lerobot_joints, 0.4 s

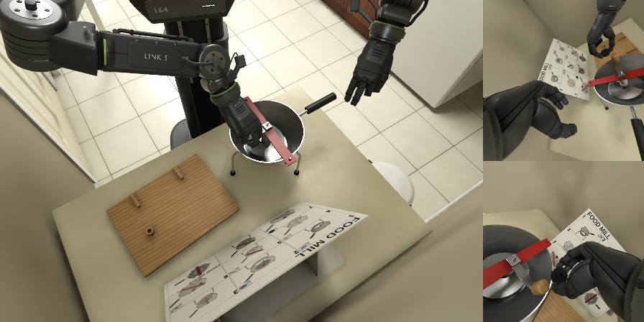R joints 102 9 -111 109 56 -56 80, 443 109 215, 0 0 -100, 81 58 0, 22, tips 12 20 104, 21 55 106, 5 55 105, -8 36 49, -18 35 44. L joints 111 95 -102 123 96 -62 -4, 416 348 305, 0 0 -100, -85 53 0, 36, tips 12 -15 105, 20 -64 105, 5 -64 106, -8 -34 56, -18 -33 50. Torso joints 801. Base. Camera 849 50 857, -47 5 -88, 13 99 -1
{"right_j1.pos": 102.0, "right_j2.pos": 9.4, "right_j3.pos": -110.6, "right_j4.pos": 109.4, "right_j5.pos": 55.8, "right_j6.pos": -56.0, "right_j7.pos": 80.0, "right_grip.pos": 27, "right_thumb_x.pos": 12.3, "right_thumb_y.pos": 20.2, "right_thumb_z.pos": 104.2, "right_index_x.pos": 20.6, "right_index_y.pos": 54.9, "right_index_z.pos": 105.7, "right_middle_x.pos": 4.9, "right_middle_y.pos": 54.6, "right_middle_z.pos": 105.4, "right_ring_x.pos": -8.0, "right_ring_y.pos": 35.6, "right_ring_z.pos": 48.9, "right_little_x.pos": -18.3, "right_little_y.pos": 35.0, "right_little_z.pos": 44.4, "left_j1.pos": 111.2, "left_j2.pos": 95.4, "left_j3.pos": -101.6, "left_j4.pos": 123.2, "left_j5.pos": 96.1, "left_j6.pos": -62.3, "left_j7.pos": -4.5, "left_grip.pos": 45, "left_thumb_x.pos": 12.3, "left_thumb_y.pos": -15.3, "left_thumb_z.pos": 104.7, "left_index_x.pos": 19.9, "left_index_y.pos": -63.9, "left_index_z.pos": 105.1, "left_middle_x.pos": 4.8, "left_middle_y.pos": -63.9, "left_middle_z.pos": 105.6, "left_ring_x.pos": -8.1, "left_ring_y.pos": -33.7, "left_ring_z.pos": 55.8, "left_little_x.pos": -17.7, "left_little_y.pos": -32.5, "left_little_z.pos": 49.9, "t1.pos": 801.5, "forward.pos": 0.0, "left.pos": 0.0, "turn_left.pos": 0.0}

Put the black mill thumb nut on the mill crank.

{"right_j1.pos": 98.8, "right_j2.pos": -2.3, "right_j3.pos": -108.9, "right_j4.pos": 107.1, "right_j5.pos": 53.0, "right_j6.pos": -61.4, "right_j7.pos": 86.8, "right_grip.pos": 9, "right_thumb_x.pos": 12.4, "right_thumb_y.pos": 28.0, "right_thumb_z.pos": 102.4, "right_index_x.pos": 19.9, "right_index_y.pos": 50.3, "right_index_z.pos": 104.6, "right_middle_x.pos": 4.9, "right_middle_y.pos": 50.9, "right_middle_z.pos": 104.2, "right_ring_x.pos": -8.1, "right_ring_y.pos": 35.7, "right_ring_z.pos": 48.7, "right_little_x.pos": -18.2, "right_little_y.pos": 35.0, "right_little_z.pos": 44.3, "left_j1.pos": 111.1, "left_j2.pos": 95.3, "left_j3.pos": -101.7, "left_j4.pos": 123.3, "left_j5.pos": 95.9, "left_j6.pos": -62.1, "left_j7.pos": -4.3, "left_grip.pos": 45, "left_thumb_x.pos": 12.4, "left_thumb_y.pos": -15.3, "left_thumb_z.pos": 104.7, "left_index_x.pos": 19.9, "left_index_y.pos": -64.0, "left_index_z.pos": 105.1, "left_middle_x.pos": 4.8, "left_middle_y.pos": -64.0, "left_middle_z.pos": 105.6, "left_ring_x.pos": -8.1, "left_ring_y.pos": -33.7, "left_ring_z.pos": 55.9, "left_little_x.pos": -17.5, "left_little_y.pos": -32.5, "left_little_z.pos": 50.0, "t1.pos": 802.6, "forward.pos": 0.1, "left.pos": 0.0, "turn_left.pos": 0.0}
